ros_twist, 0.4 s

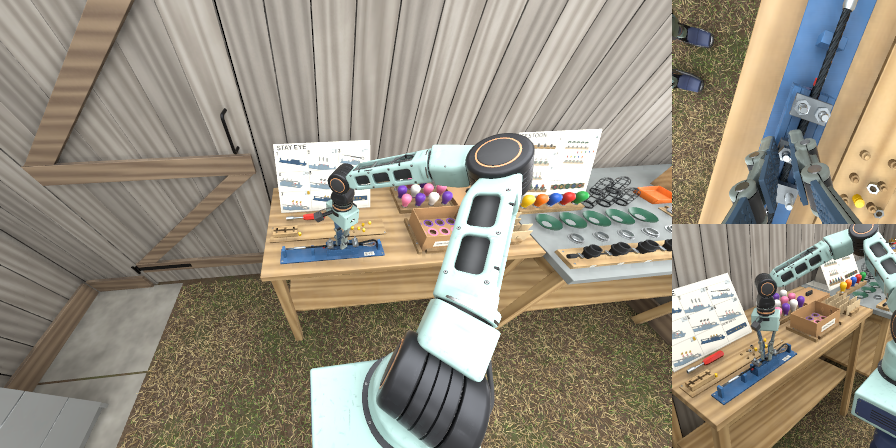R 512 46 81, 0 0 -100, 84 55 0, 13. Base. Camera -1 125 726, 68 -8 -73, -12 -99 0

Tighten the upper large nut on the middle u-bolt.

twist: {linear: {x: -0.008, y: -0.016, z: 0.001}, angular: {x: -0.01, y: 0.00, z: 1.98}}
gripper: {position: 0.028}
cmd_vel: {linear: {x: 0.000, y: 0.000}, angular: {z: 0.000}}
